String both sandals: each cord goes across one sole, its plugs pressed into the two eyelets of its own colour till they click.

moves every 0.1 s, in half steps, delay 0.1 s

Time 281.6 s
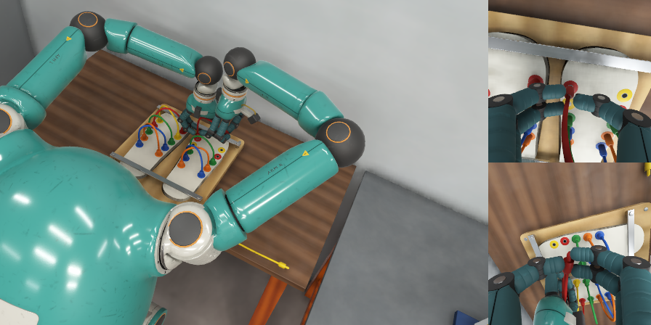C549 R521702450498600502438500421006t500486630i512509630m488509631e569639391 L505727471495600502593506464006t500512630i512489631m488489631e434660483

Lt500496500i500505500m500505500
Lt500496500i500505500m500505500
Lt500496500i500504500
R500500500 Lt500499498i500502499m500502499
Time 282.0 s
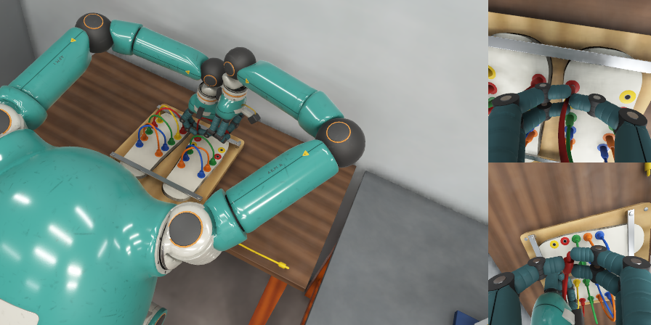C549 R521702450498600503438501421006t500486630i512509630m488509631e569639391 L505726471490599504593511464000t500508630i512494631m488494631e438659481

L500502500t500496497i500503498m500504498
L500508500t500494496i500505497m500506497
L502516499
L504522500
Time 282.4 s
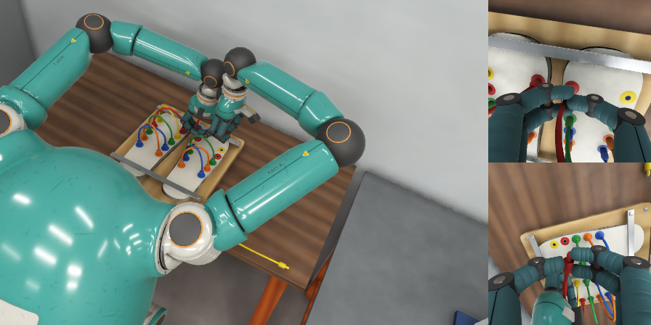C549 R521702450498600502438500422006t500486630i512509630m488509631e569639391 L505727471490599504593511464000t500505628i512497629m488497630e438659481

L506526499
L504534500
L502538499
L500534500
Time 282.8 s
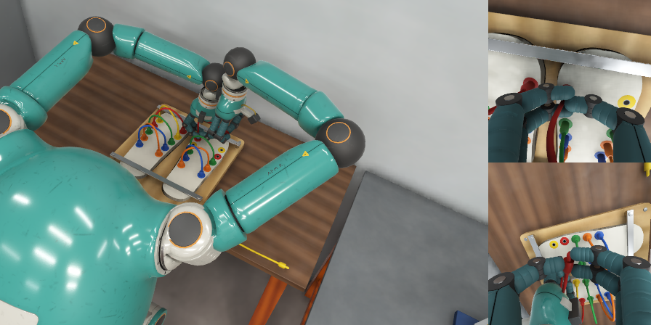C549 R521702450498600503438501422006t500486630i512509630m488509631e569639391 L507730470491599504593510464000t500503625i512497628m488498628e439661480

hold
Lm500503500
hold
L498526501
L498514501t500504504i500497502m500497502
L497502502497500499500t500514505i500487503m500487503
L492490502494500490500t500521505i500482503m500479503
L489480502493500481500t500520504i500482502
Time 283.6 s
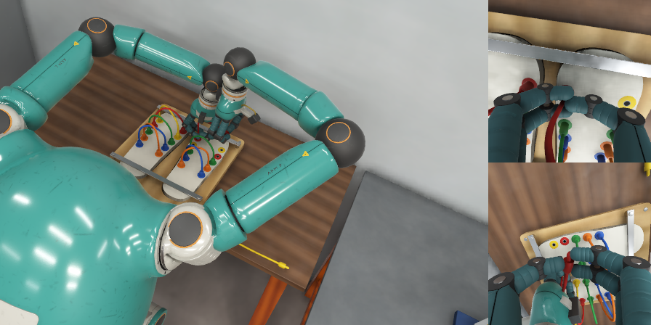C549 R521702450498600502438500422006t500486630i512509630m488509631e569639391 L507730471491600504593510464000t500506626i512494628m488495629e439661481

L492474502496500486500
R502500503500496500500 L499476503t500504500
R516504516500480500500 L510476517m500498500
R529508529499462498500 L516470535
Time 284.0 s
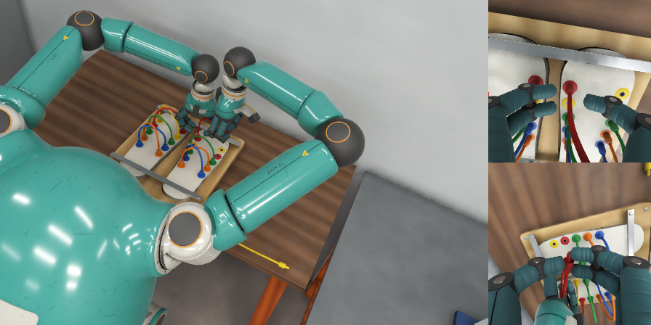C549 R521702450498600503439501421006t500486630i512509630m488509631e569640391 L505725471500600501593500464031t500525630i512477631m488477631e432660483

R538512540498448497500 L517450544
R542514547497440499500 L513430541500502500500
R539520549497436502500t500506496i500496498m500494496e496522528 L496424535500514500500
R530528550498436508500e494524532 L476432531500528500500
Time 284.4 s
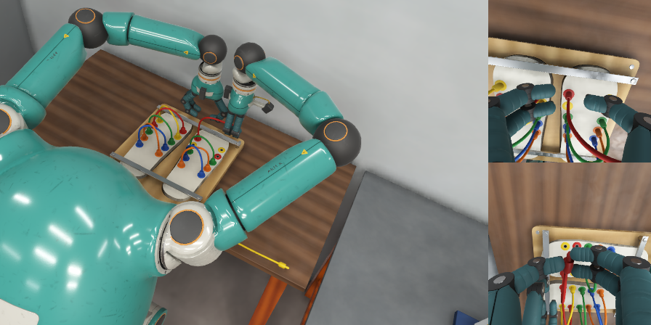C549 R529704459498600501471500404006t500486630i512509630m488509631e570644395 L508715479500600500593500463031t500525629i512476631m488476631e434656482

R508540551499440517500 L463458527500536500500
R489552551498444524500 L459488525500538500500
R481558546500450528500 L467500520500532500500
R478554541501458529500 L475502513498524501500
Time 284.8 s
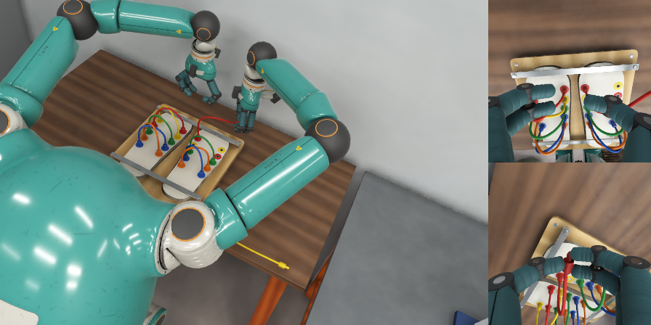C549 R531712470488599496516498401005t500486629i512509630m488508630e568652403 L502705485500600500581500441031t500525629i512476631m488476631e427653483

R479542531504466526500 L487502506
R486530523504476519500
R493516511503488510500 L500500500500500500500
hold
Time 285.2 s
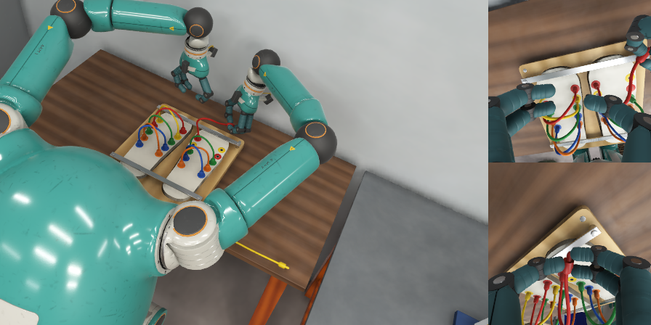C549 R527721477471595493541505409005t500486629i512509631m488508630e566662410 L498705487500600500574500433031t500525629i512476631m488476631e424653485

R498500501500500500500
hold
hold
R500498500500498500500t500505497i500497498m500496498 Lt500504500i500496500m500496500
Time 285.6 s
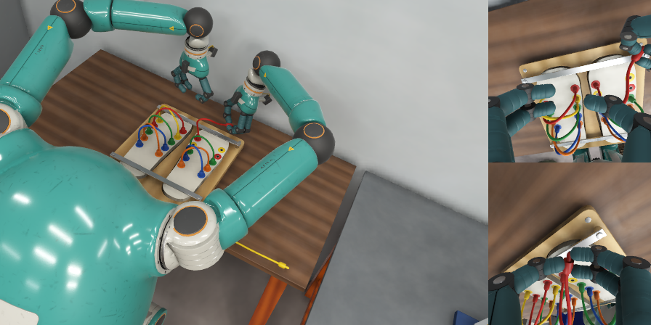C549 R527722478470595492542506410005t500486629i512509631m488508630e566663411 L498705487500600500574500433031t500525629i512476631m488476631e424653485

R500498500502496499500t500502499i500499499m500499499 Lt500505500i500495500m500495500
R500498500502496499500t500499500i500501500m500501500
Rt500498500i500502500m500502500
Rt500496500i500503500m500503500
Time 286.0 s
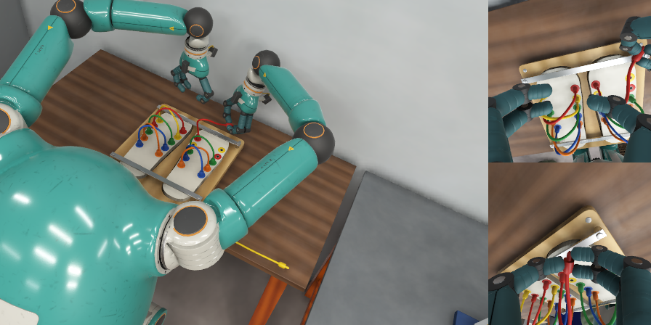C549 R527722478470595492544507411007t500486629i512510631m488510631e566663411 L498705487500600500574500433039t500529629i512472631m488472631e424653485

R503498501t500495500i500505500m500504500 L502500496500502500500
R519488505t500489501i500513500m500513500 L514500485497516490500
R539474507500504500500t500493501 L531500470491530482500
R560460499498508497500 L545500454488544472500
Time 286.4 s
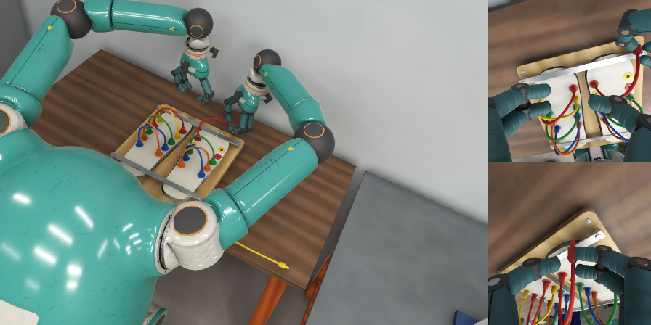C549 R528721478471595492545506411019t500479630i512516631m488515631e566663411 L500705486503600499571497429041t500530629i512471631m488471631e424654485

R574454483498512489500t500499499 L556498443487554463500
R573454458499516482500t500500499 L559498439489558458500e496532509
R570458437501520478500 L561500438494558455500e496536509
R564460429502522476500 L561500438497556453500e502542508
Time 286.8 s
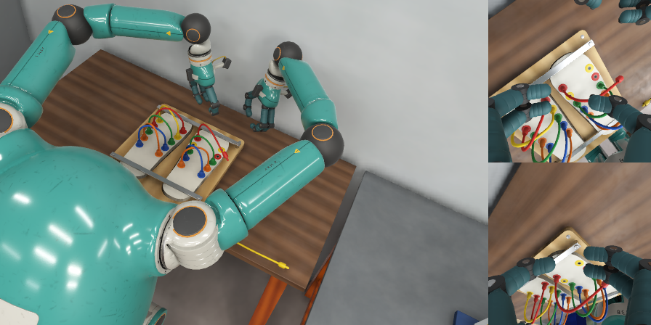C549 R543712474477597494537503407032t500475629i512524631m488524631e569658404 L512705474525596485536477410041t500530629i512471631m488471631e423660487

R563462430502524476500 L559500439501554451500
R554470439502520480500 L551510446503546454500
R546472449501516483500 L543518455504536460500
R535480460502512487500e509482457 L526532473503522477500
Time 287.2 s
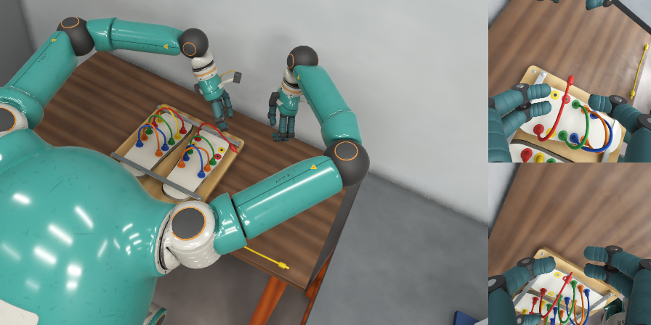C549 R557704459493600499521500402032t500475629i512524631m488524631e577651387 L525705461548583471489473404041t500530629i512471631m488471631e424670488

R525484471502510492500 L508538490502508492500
R514492485500506496500 L502526499
hold
hold
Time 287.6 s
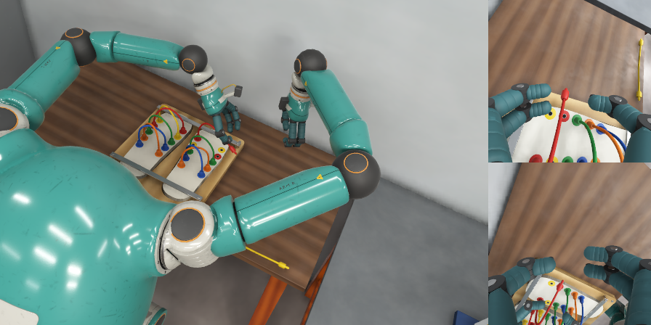C549 R563700453500600500513501401032t500475629i512524631m488524631e578649380 L529712457554578468477477406041t500530629i512471631m488471631e424677488

L498502501
hold
L500500500
hold
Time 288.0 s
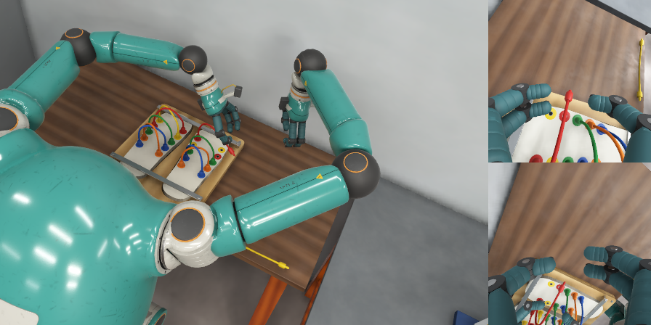C549 R563700453500600500513500401032t500475629i512524631m488524631e578649380 L528712457554578468477477405041t500530629i512471631m488471631e424677488

hold
hold
hold
L501514495503504505500t500495500i500503500m500504500
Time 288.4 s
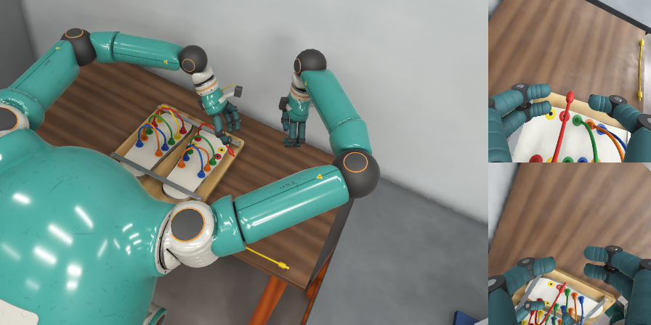C549 R563700453500600500513500401032t500475629i512524631m488524631e578649380 L528712457554578468477477405041t500530629i512471631m488471631e424677488

L502530487507508512500t500493500i500505500m500505500
L501538483508508514500i500505500m500505500
L502540485510508513500i500505500m500505500
L502536487508506509500i500505500m500505500
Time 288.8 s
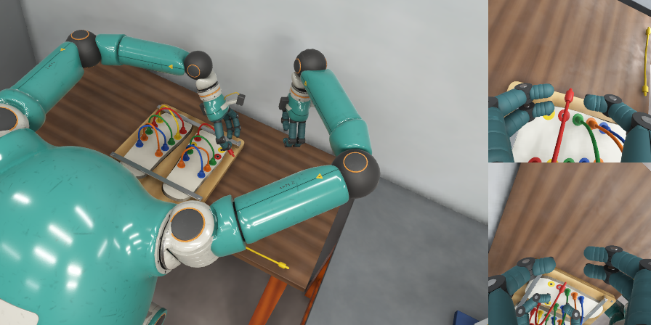C549 R563700453500600500513500401032t500475629i512524631m488524631e578649380 L529718455546583469474480406030t500524629i512476631m488476631e430677486

L501532490504504507500t500499500i500505500m500505500
L500524496t500498500i500505500m500505500
L501518497501500502500t500497500i500505500m500505500
L499508498501500502500t500496500i500505500m500505500
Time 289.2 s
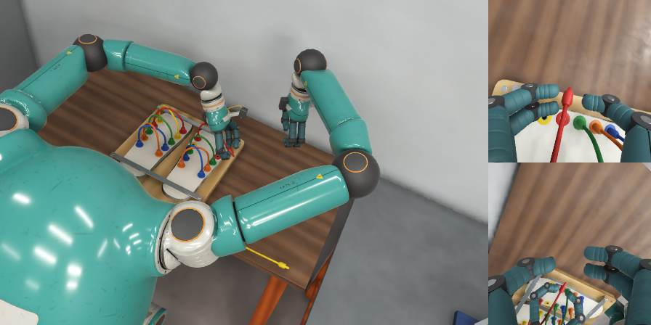C549 R563700453500600500513500401032t500475629i512524631m488524631e578649380 L529724453541586471472481406024t500522629i512481631m488481631e432679486

L500502500t500496500i500505500m500505500
Lt500496500i500505500m500505500
Lt500496500i500505500m500505500
Lt500496500i500505500m500505500
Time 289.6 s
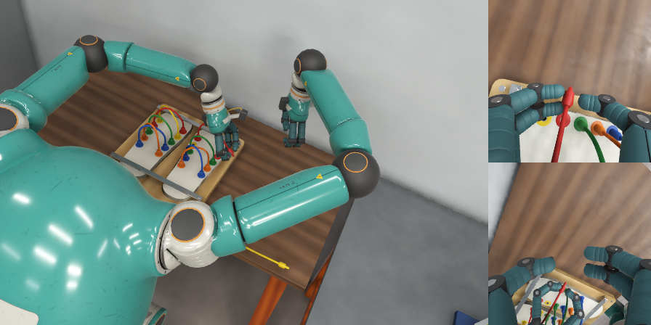C549 R563700453500600500513500401032t500475629i512524631m488524631e578649380 L529725453541587471472481406013t500518630i512487631m488487631e432679486

Lt500496500i500505500m500505500
Lt500496500i500505500m500505500
Lt500500499i500501499m500501499
Lt500498498i500502498m500502498
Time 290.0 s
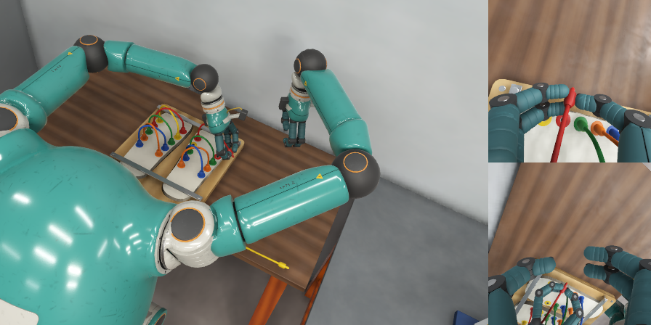C549 R563700453500600500513500401032t500475629i512524631m488524631e578649380 L529725453541587471472481406005t500514630i512491631m488492631e432679486

Lt500495496i500504496m500503497
L500498500501498502500t500493496i500505496m500504497
L498490508505490516500
L496480516508480533500t500493497i500507497m500504499
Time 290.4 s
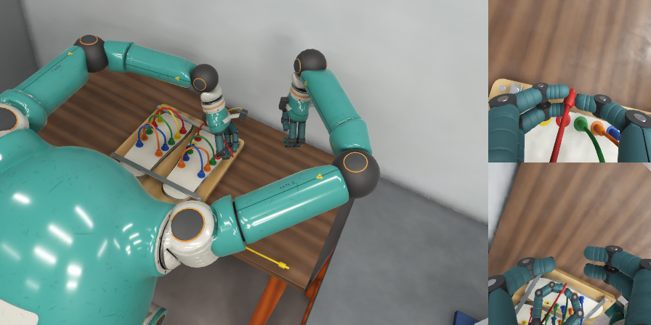C549 R563700453500600500513500401032t500475629i512524631m488524631e578649380 L529725453540587471473481406004t500514629i512491630m488494630e432678485

L495472522512472544500
L495470526517466548500
L490476522522462548500i500508496
L484488512523462547500
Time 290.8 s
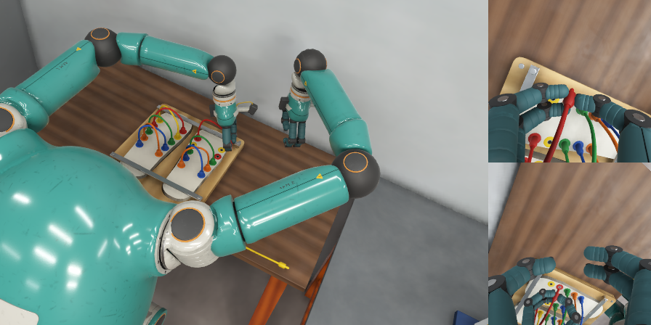C549 R563700453500600500513500401032t500475629i512524631m488524631e578649380 L527720458517597485497485401003t500513630i512491631m488494630e443667479

L475512497525466541500
L470534481523472535500
L476540479516482523500
L486534485508492509500
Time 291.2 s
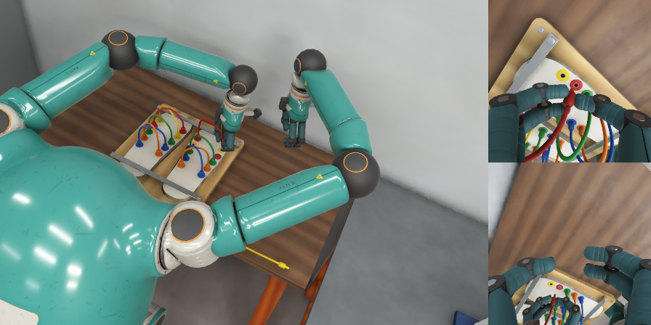C549 R563700453500600500513500401032t500475629i512524631m488524631e578649380 L521722458487599502525505403003t500513630i512491631m488494630e455662469

L492520491
hold
L502500499500500500500
hold
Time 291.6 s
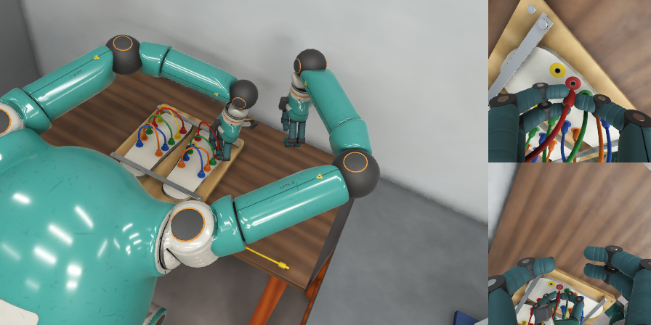C549 R563700453500600500513500401032t500475629i512524631m488524631e578649380 L519727455483598505528510404003t500513630i512491631m488494630e456663469

L500500500
L500500500501500502500
L503508501504500507500
L506516499507500512500
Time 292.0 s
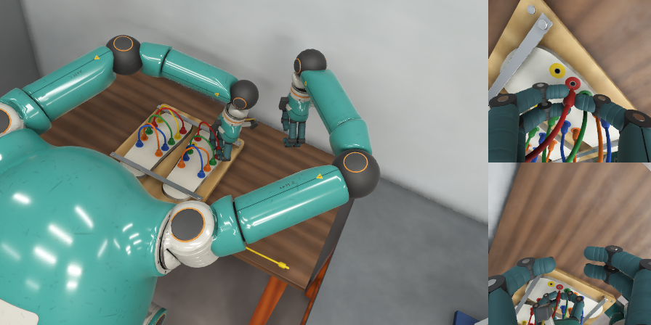C549 R563700453500600500513500401032t500475629i512524631m488524631e578649380 L519727455482598506528510405003t500513630i512491631m488494630e457663468

L502518499
L496514498
L495512499
L500510500
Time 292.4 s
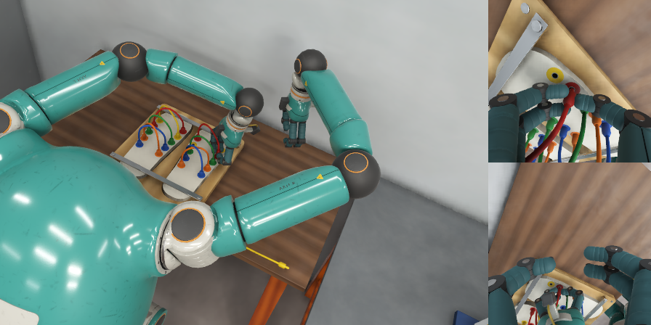C549 R563700453500600500513500401032t500475629i512524631m488524631e578649380 L519730455477597509527515405003t500513629i512491631m488494630e460665465

L502512499i500509495m500502499
R500500500 L501514497t500493496i500508496m500505497
hold
L500508500
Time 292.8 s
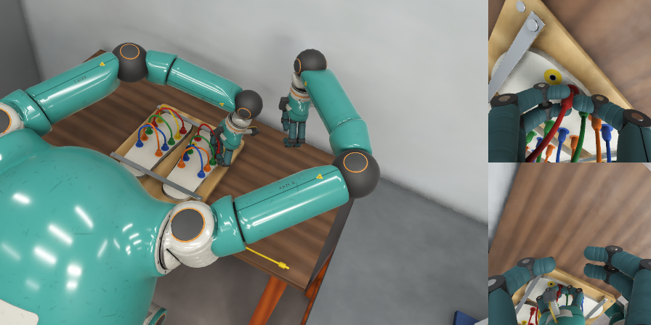C549 R563700453500600500513500401032t500475629i512524631m488524631e578649380 L519732455477597509527515405000t500510627i512492630m488496629e460666465

L500508500
hold
Lt500496499m500502499
Lt500498500i500504499m500499500
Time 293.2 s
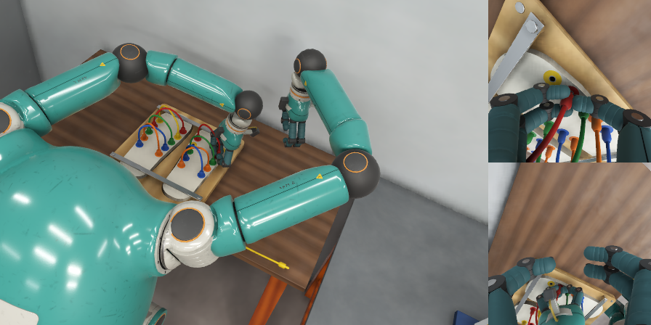C549 R563700453500600500513500401032t500475629i512524631m488524631e578649380 L520732455477597509527515405000t500510627i512492630m488497629e460666465

Lt500502502i500498500m500494501
Lt500504503i500495501m500491502
Lt500505503i500495501m500491502
Li500496501m500492502
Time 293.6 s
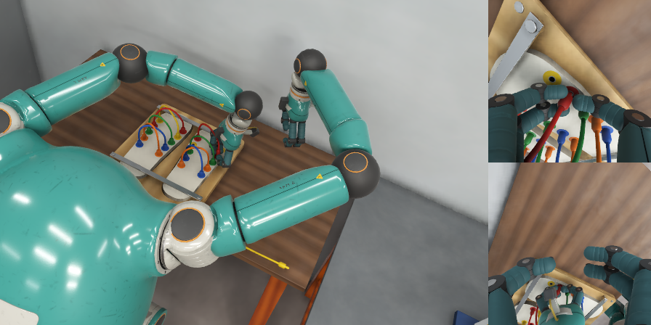C549 R563700453500600500513500401032t500475629i512524631m488524631e578649380 L520732455477597509527515405005t500512629i512489630m488492630e460666465

Lt500501500i500497501m500493501
Li500499500m500497500
Lt500501501m500501500
L500494500498500497500i500501500e493486504
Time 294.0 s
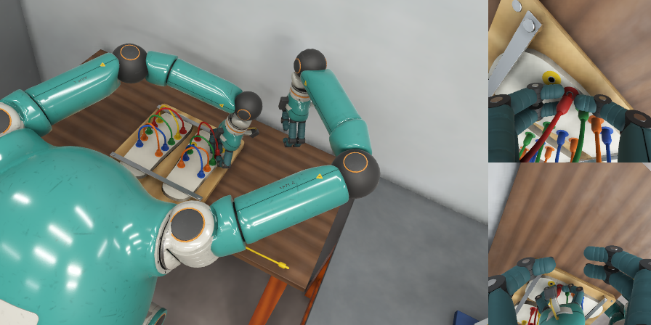C549 R563700453500600500513500401032t500475629i512524631m488524631e578649380 L519733455477597509527515405011t500514629i512486631m488485631e460667465

L501486502496500489500e482482516
L501476502490500471500
L501470502485500460500
L500478500489500474500
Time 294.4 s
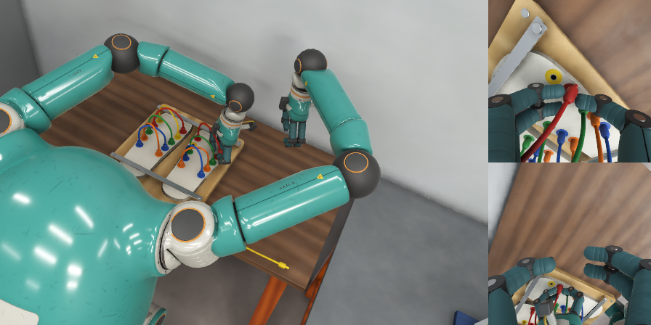C549 R563700453500600500513500401032t500475629i512524631m488524631e578648380 L520729455492600503529506404011t500515630i512487631m488486631e455664470

L500492500495500491500
hold
hold
L500498500
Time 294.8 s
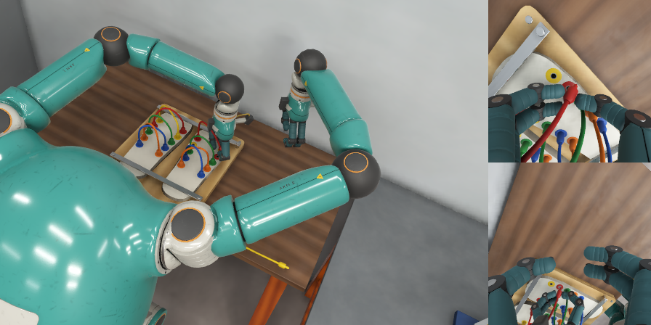C549 R563700453500600500513500401032t500475629i512524631m488524631e578648380 L520727455500600500529500404011t500515630i512487631m488487631e448663475

Lt500504500i500496500m500496500
Lt500510500i500490500m500490500
L500502500i500490500
hold
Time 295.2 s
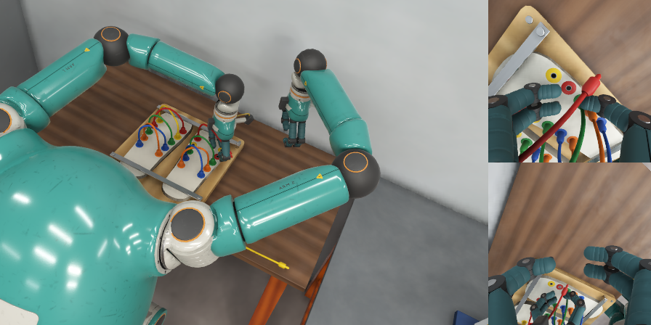C549 R563700453500600500513500401032t500475629i512524631m488524631e578648380 L520727455500600500529500404023t500521630i512481631m488481631e449663475

hold
hold
hold
hold
hold
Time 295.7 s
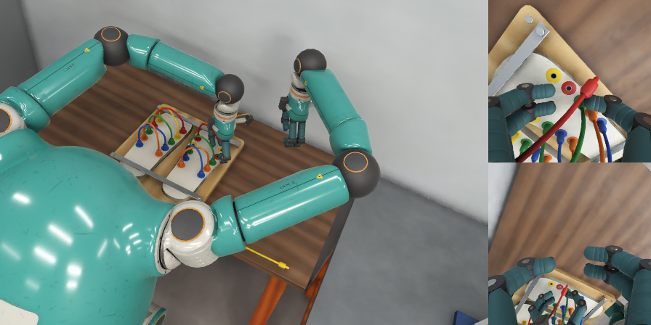C549 R563700453500600500513500401032t500475629i512524631m488524631e578648380 L520727455500600500529500404031t500525630i512476631m488477631e449663475

L500496500
L500492500
L500490500
L500492500
L500494500
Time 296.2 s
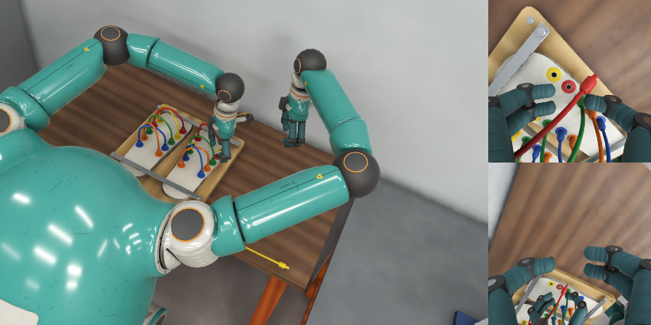C549 R563700453500600500513500401032t500475629i512524631m488524631e578648380 L520726455500600500529500404031t500525630i512476631m488477631e448662475

hold
hold
hold
hold
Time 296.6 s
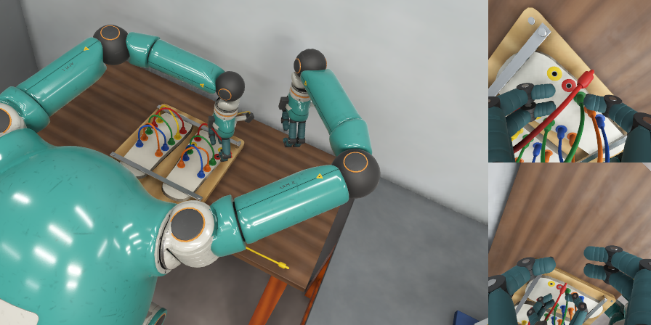C549 R563700453500600500513500401032t500475629i512524631m488524631e578648380 L520725455500600500529500404031t500525630i512476631m488477631e448662475

hold
L500500500t500506500i500495500m500494500
L504496502
L520486506t500504500
